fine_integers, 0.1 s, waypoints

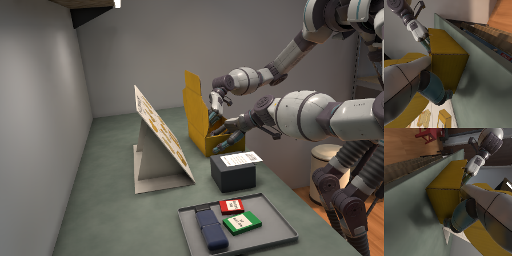R 681 -125 44, 78 16 -61, -21 98 -1, 9, tips 20 44 152, 30 73 153, 6 73 153. L 643 118 36, 77 17 -61, -22 98 0, 13, tips 22 -45 151, 30 -78 154, 6 -78 154. Base. Camera 751 1185 489, -2 -95 -32, -100 5 -8
68094,-12465,4438,-2454,22145,1041,856,2048,4409,15162,3016,7291,15346,619,7320,15292,64251,11819,3550,-2487,22200,1158,1296,2183,-4463,15111,2961,-7824,15448,564,-7776,15427,0,0,0

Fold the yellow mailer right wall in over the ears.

67859,-12508,7638,-2595,23388,944,1021,2051,4367,15113,3011,7494,15339,619,7567,15263,63509,11485,7482,-2549,23408,956,2900,2193,-3587,15170,2961,-8352,15449,564,-8432,15431,27,-4,1
